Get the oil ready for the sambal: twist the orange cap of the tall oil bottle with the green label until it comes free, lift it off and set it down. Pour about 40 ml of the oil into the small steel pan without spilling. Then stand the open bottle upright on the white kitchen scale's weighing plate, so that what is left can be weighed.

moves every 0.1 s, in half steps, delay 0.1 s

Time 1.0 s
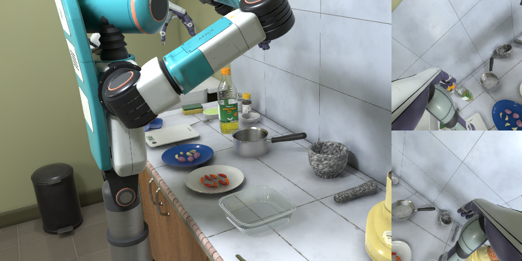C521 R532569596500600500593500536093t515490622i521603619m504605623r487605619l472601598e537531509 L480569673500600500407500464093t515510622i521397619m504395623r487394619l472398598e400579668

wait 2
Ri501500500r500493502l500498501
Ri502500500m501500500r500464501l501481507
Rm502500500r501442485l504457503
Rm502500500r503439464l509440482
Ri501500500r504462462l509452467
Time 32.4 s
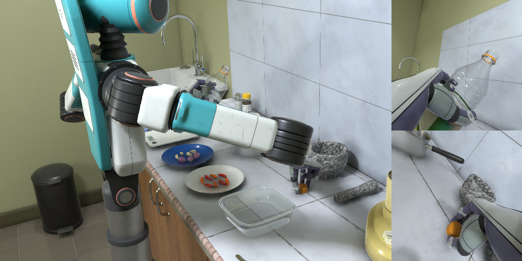C521 R570680580500600500567500575028t515524622i524567623m507568623r492529564l483531556e542598486 L506631690588543521491558419067t527494625i521408622m504415624r482420623l470398598e383618644

Le501498503
L498498499502500501500
R501500498
R500500500 L498498499
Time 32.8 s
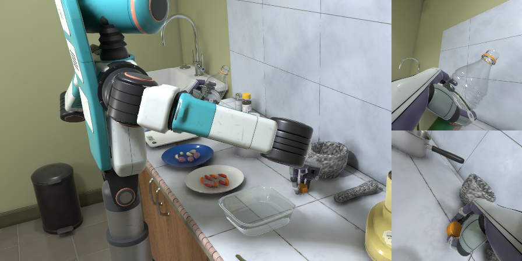C521 R570680579500600500567500574028t515524622i524567623m507568623r492529564l483531556e542598486 L507631690587543521491558419067t527494625i521408622m504415624r482420623l470398598e383618644

Rt502521494i498490498m499489496
Rt501507498i499497499m500496499 L502502497505500508500
Rt500499500i500501500m500501500r500501500 L506510494512500515500
R500500500r500501500 L511516490518502520500
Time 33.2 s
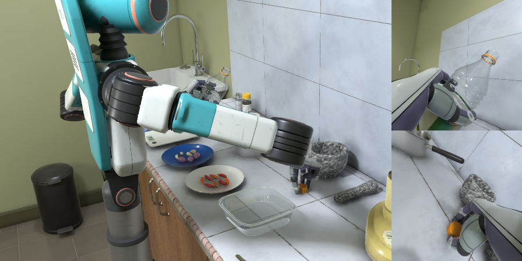C521 R570680579500600500567500575030t515523622i524568623m506569623r492529564l483531556e542598486 L507632690586546523489560421067t527494625i521408622m504415624r482420623l470398598e383617645

Rm500501500r500499500 L515520488520502524500
Rt500499500i500501500m500501500r500499500 L515520488521502527500e520470533
Rt500497500i500503500m500503500 L513520490521502527500e520470533
Rt500494500i500508500m500507500r500500503l500500503 L510520492521500527500e519476526
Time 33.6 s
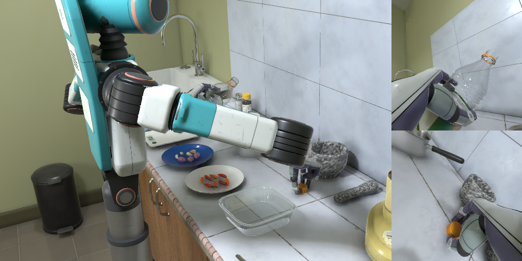C521 R570680580500600500567500575033t515522622i524569623m506570623r493528565l483531556e542598486 L509637688577557530476568431067t527494625i521408622m504415624r482421623l470398598e386613650

Rt500490500i500511500m500512500l500500505 L507520493521500527500e520480521
Rt500488499i500511500m500515499r499502508l500501510 L504518493519502526500e516480519
R498494499t500492500r499501506l500500506 L502518497518502525500e516484517
R500474500i500503500m500504500 L501516498517500522500e514486516
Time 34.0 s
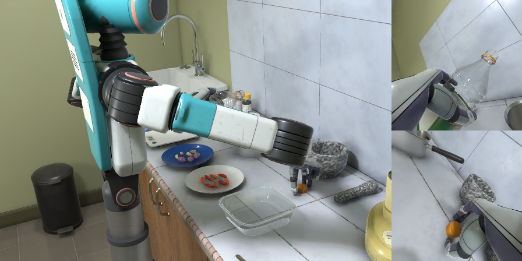C521 R570680579500600500567500574056t515511622i524581623m506584623r492529571l483531563e542598486 L511643687565565539462572442067t527494625i521408622m504415624r482421623l470398598e390609654

R500446500t500501501m500498501r500501503l500500504 L498516499517500522500e515486514
R497416505500498500500t500503500m500496501r500501503l500500504 L498516499517502522500e514490511
R495396516500494500500m500497500r500501503 L498514499517502522500e514492508
R486400545500484500500r499501503l500501502 L498510499515500518500e512494507
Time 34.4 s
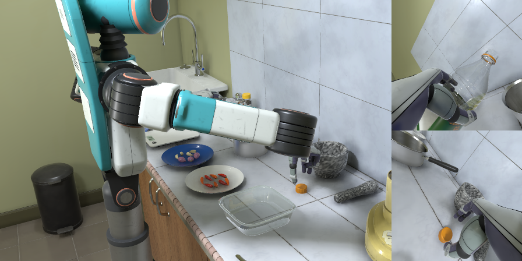C521 R569666580500600500566500575057t515511622i524583623m506584623r492531576l482531568e543592484 L511647687554570547450571451067t527494625i521408622m504415624r482421623l470398598e393607657

R475414576500474500500l500501502 L497506501512500515500e509496505
R464442600500466500500 L496506500507500511500
R462464615500460500500l500501502 L498502499506500509500
R463480621500458500500 L504500498505500508500
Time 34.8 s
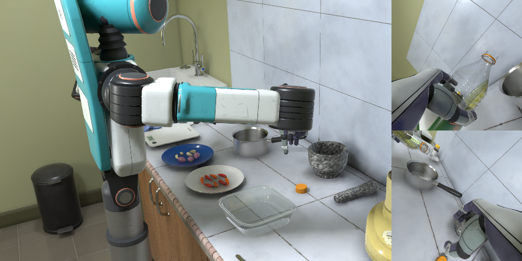C521 R563650599500600500548500588055t515512622i524583623m506583623r491531578l482532570e546582494 L509649688547571553443570456067t527494625i521408622m504415624r482421623l470398598e394606658

R464482619500458500500 L503500499504500505500
R465482610500462500500e477498606 L500500500504500505500
R466484597503466499500 L498498499504500505500
R475490571503474499500
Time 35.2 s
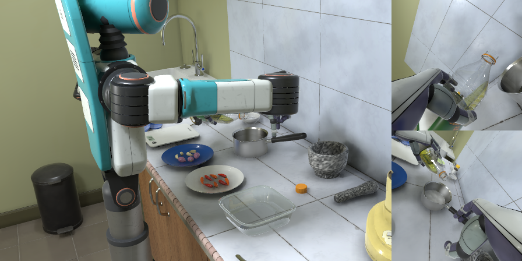C521 R555646625500600499519501598055t515512622i524583623m506583623r491532579l482532570e543581519 L510650688544571555440569459067t527494625i521408622m504415624r482421623l470398598e396607658

R484494544500484500500
R492494521501492498500
R494496506 L497498498
hold
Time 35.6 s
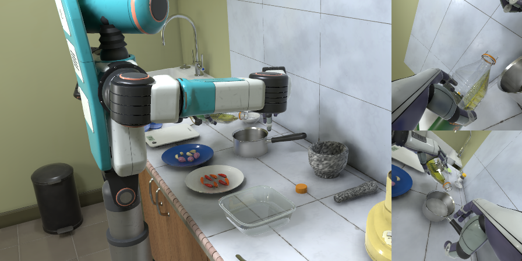C521 R552645633500600500508500600055t515512622i524583623m506583623r491532579l482532570e538583530 L510649687543571555440569459067t527494625i521408622m504415624r482421623l470398598e396606658

R501500498 L500498500
R500500500 L497496501
hold
hold
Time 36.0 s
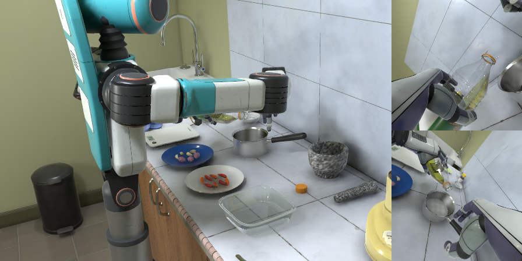C521 R552645633500600500508500600055t515512622i524583623m506583623r491532579l482532570e538583530 L510649688543571555440569459067t527494625i521408622m504415624r482421623l470398598e396606658

hold
L501498498
hold
hold
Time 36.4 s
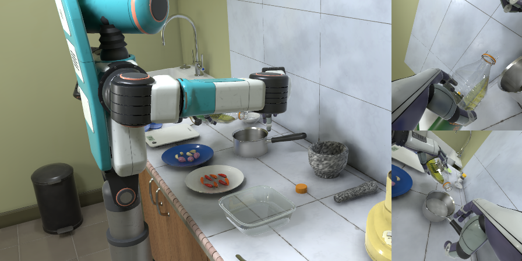C521 R552645633500600500508500600055t515512622i524583623m506583623r491532579l482532570e538584530 L510650688543571555440569459067t527494625i521408622m504415624r482421623l470398598e396606658

hold
hold
hold
hold
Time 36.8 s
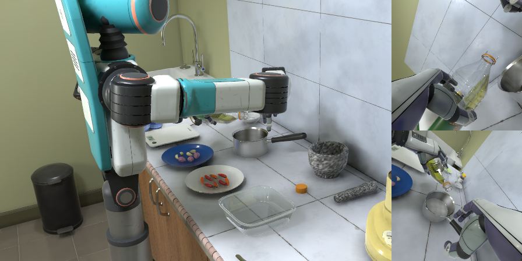C521 R552645633500600500508500600055t515512622i524583623m506583623r491532579l482532570e538583530 L510650688543571555440569459067t527494625i521408622m504415624r482421623l470398598e396606658

hold
hold
hold
hold
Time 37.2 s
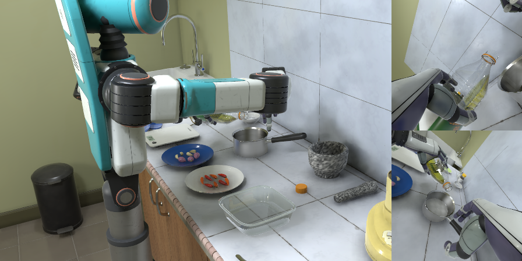C521 R552645633500600500508500600055t515512622i524583623m506583623r491532579l482532570e538583530 L510650688543571555440569459067t527494625i521408622m504415624r482421623l470398598e396606658

hold
hold
L502502497504500505500
L503506495505500508500
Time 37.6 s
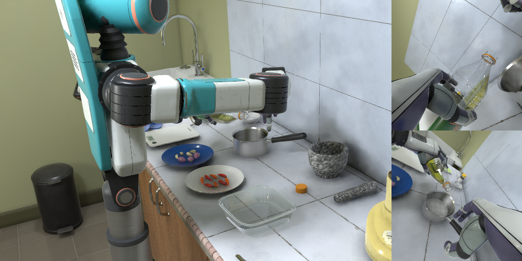C521 R552645633500600500508500600055t515512622i524583623m506583623r491532579l482532570e538583530 L510650688543571556440568459067t527494625i521408622m504415624r482421623l470398598e396606658

L502508497505500508500
L501508498506502506500
L500504500506502506500
L498504499505500508500
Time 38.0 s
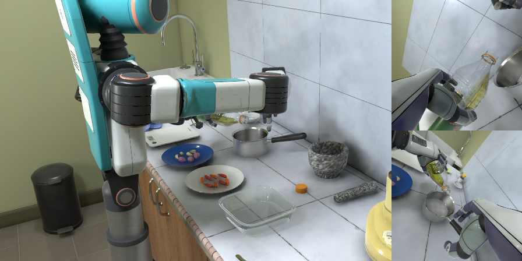C521 R552645633500600500508500600055t515512622i524583623m506583623r491532579l482532570e538583530 L510652687540571558436567462067t527494625i521408622m504415624r482421623l470398598e397608658

hold
L499496497502500504500
hold
L498494499502500501500
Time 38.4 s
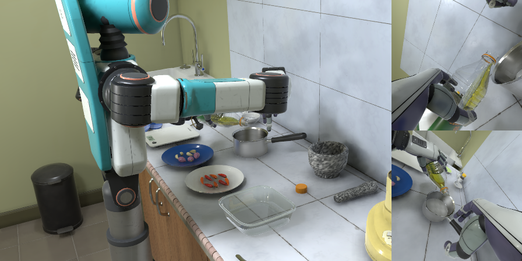C521 R552645633500600500508500600055t515512622i524583623m506583623r491532579l482532570e538583530 L510652687537571560434565464067t527494625i521408622m504415624r482421623l470398598e398608658

hold
R498498499 L498496499
hold
R500500500 L501498498
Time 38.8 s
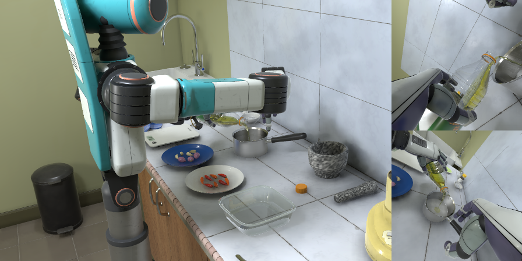C521 R552645633500600500508500600055t515512622i524583623m506583623r491532579l482532570e538583530 L510652687537571560433565464067t527494625i521408622m504415624r482421623l470398598e397608658

R501498498 L503496499
L501496498
hold
L497498498
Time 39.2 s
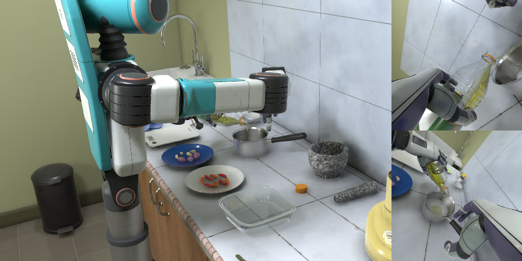C521 R552645633500600500508500600055t515512622i524583623m506583623r491532579l482532570e538583530 L511652687537571560433565464067t527494625i521408622m504415624r482421623l470398598e398608658

hold
hold
hold
hold
